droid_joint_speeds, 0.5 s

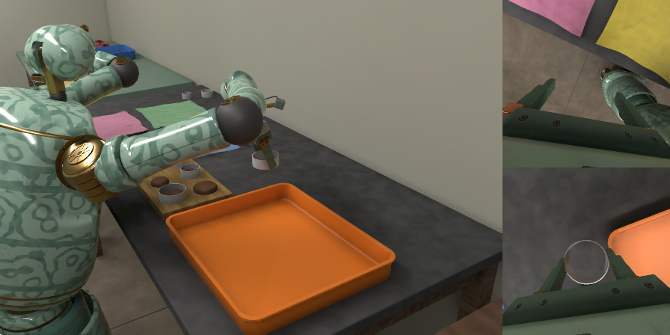R joints 138 45 -110 107 -119 97 -131, 604 -237 107, 30 -10 -95, -32 -95 0, 71. L joints 122 -5 69 134 25 120 6, 276 469 133, 0 0 -100, 0 -100 0, 110. Torso joints 124. Base. Camera -148 -1113 606, 57 71 -41, 77 -64 -4

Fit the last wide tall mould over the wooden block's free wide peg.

[0.03, -0.12, 0.13, 0.54, -0.04, 0.13, 0.57, 0.37, 0.00, 0.00, 0.00, 0.00, 0.00, 0.00, 0.00, 0.00, 0.000, 0.000, 0.000, 0.000]
